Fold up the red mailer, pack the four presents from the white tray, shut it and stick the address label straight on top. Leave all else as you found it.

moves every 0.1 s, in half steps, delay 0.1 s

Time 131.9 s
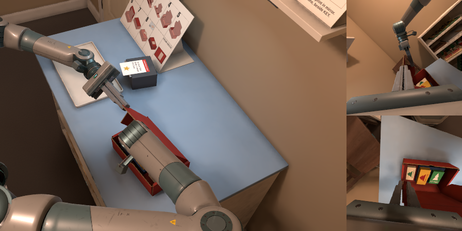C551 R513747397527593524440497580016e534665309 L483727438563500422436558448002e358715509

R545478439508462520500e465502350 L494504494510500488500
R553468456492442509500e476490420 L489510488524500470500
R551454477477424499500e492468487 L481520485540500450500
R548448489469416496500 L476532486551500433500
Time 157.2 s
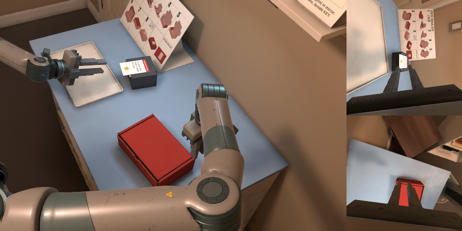C551 R541738404500600500422500437020e533654321 L454751510573541556532409525030e328716507

L500498500
R497498501
L501498498
hold
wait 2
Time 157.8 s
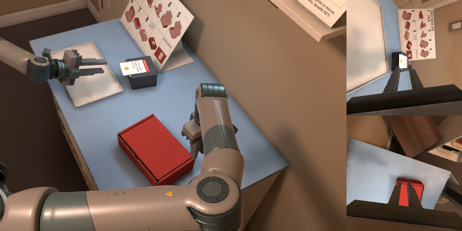C551 R541738405500600500422500437020e533654321 L455751510573541556532409525030e328716507

L507522507502500497500e501524484
L519546515504500493500e501554469
L534562528507500493500e509576458
L550558538508500491500e520586456
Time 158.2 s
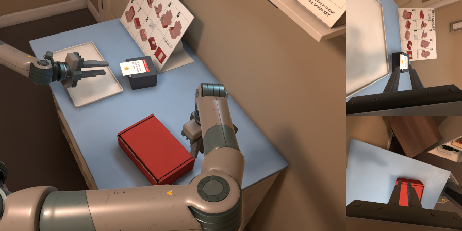C551 R541738405500600500422500437020e533653321 L457755512573538556530408524030e328719505

L558546546e533580457
L565536547e540572462
L561528545e546560466
L553522540e544550469
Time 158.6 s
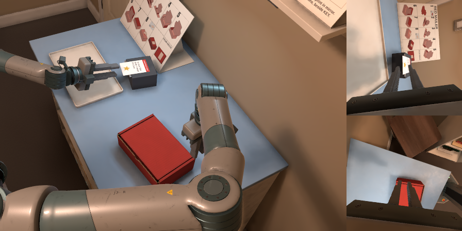C551 R541738405500600500422500437020e533653321 L467764520575534557527406521030e332733498

L536514529e533538476
L521508516e521526483
L507502507e511516491
hold
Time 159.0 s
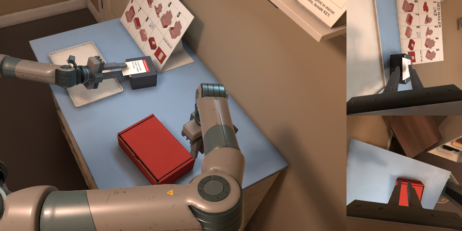C551 R541738405500600500422500437020e533653321 L473767525575534557527406521030e338740493

hold
L498498499500500500470
hold
hold
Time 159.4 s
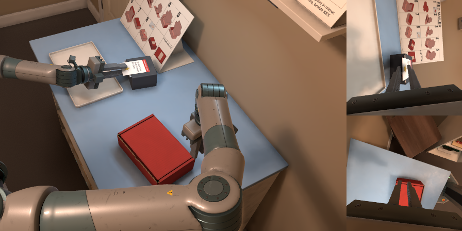C551 R541738404500600500422500437020e533653321 L474767525575534557527406521008e338741493

L498502499
L497508498
L497498498
L493484496e501502498
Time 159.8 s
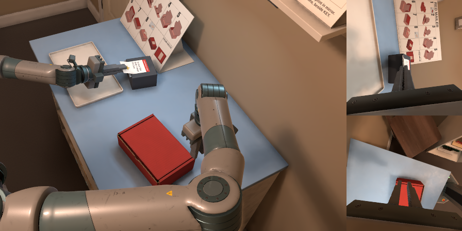C551 R541738404500600500422500437020e533653321 L474765525575532558526405519002e338741493

L493454496e501504496
L493428493e503506495
L495436497e505504496
L497464498
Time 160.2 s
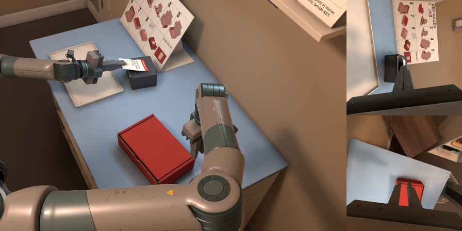C551 R541738404500600500422500437020e533653321 L473758524575534557527406521000e338741492

hold
hold
L498498499
hold
Le503488509
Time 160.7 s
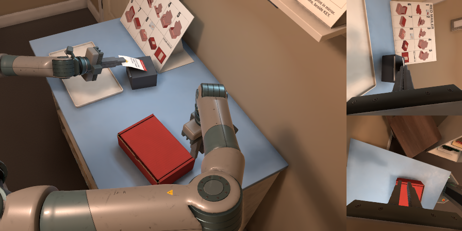C551 R541738405500600500422500437020e533653321 L473755524575534557527406521000e338742492

Le502476518
Le502468526
L498478499
L499436497e511486512
